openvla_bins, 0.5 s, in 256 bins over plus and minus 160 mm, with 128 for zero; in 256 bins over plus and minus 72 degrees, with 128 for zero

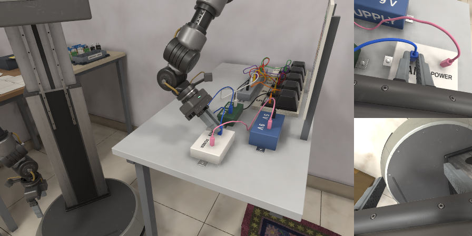R -578 367 1009, 4 88 48, -34 -44 83, 110. L 124 28 726, 67 75 0, -49 44 -76, 13. Base. Camera 1239, -4 -87 -48

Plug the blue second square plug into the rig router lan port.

128 128 128 128 128 128 255 128 128 128 128 128 128 65 128 128 128
